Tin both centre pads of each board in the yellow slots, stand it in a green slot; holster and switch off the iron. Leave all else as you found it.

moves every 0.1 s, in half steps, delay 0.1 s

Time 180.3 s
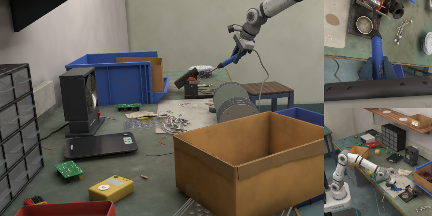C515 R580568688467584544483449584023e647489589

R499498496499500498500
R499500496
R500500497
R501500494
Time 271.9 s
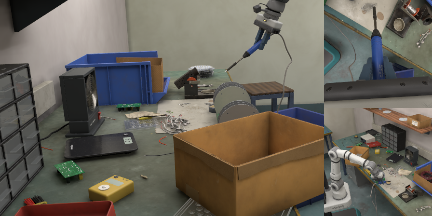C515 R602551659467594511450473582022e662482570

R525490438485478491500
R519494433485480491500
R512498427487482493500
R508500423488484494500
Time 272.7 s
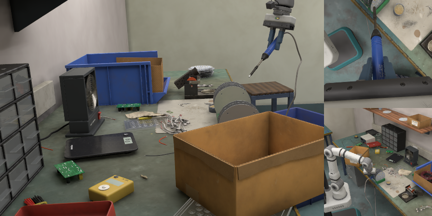C515 R607550630476596488430491571022e668481558

R485508405493492498500
R482512405493492498500
R478516403495492496500
R475518403495494496500
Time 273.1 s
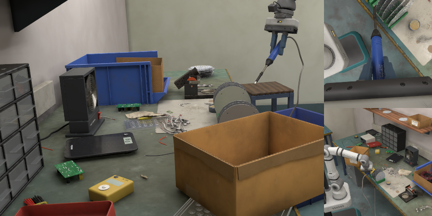C515 R604553609479596482425496566022e675481550

R473522402496496498500
R469524405497496500500
R471524414497498500500
R475520426496498501500
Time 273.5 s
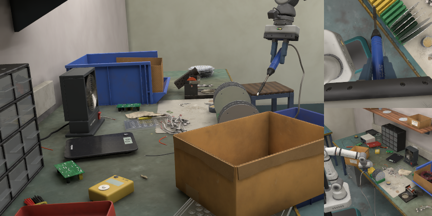C515 R597558586482596479422499563022e683482548

R483514445
R487510464
R492504483
R496500495
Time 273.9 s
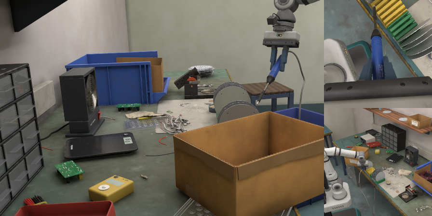C515 R594561576482596477422500562022e685482549

hold
hold
hold
hold
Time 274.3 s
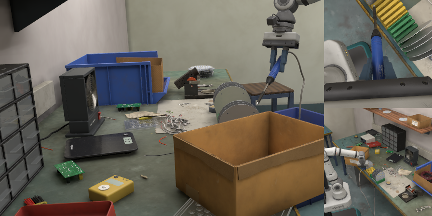C515 R594561575482596477422500562022e685482549

hold
hold
hold
hold
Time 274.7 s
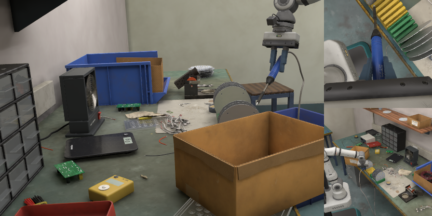C515 R594561575481596477422500562022e685482549

hold
hold
hold
hold
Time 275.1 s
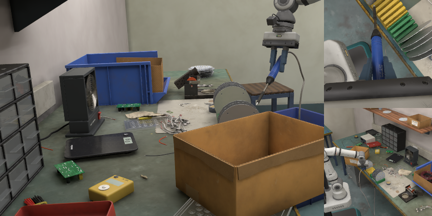C515 R594561575481596477422500562022e685482549

hold
hold
hold
R488504494
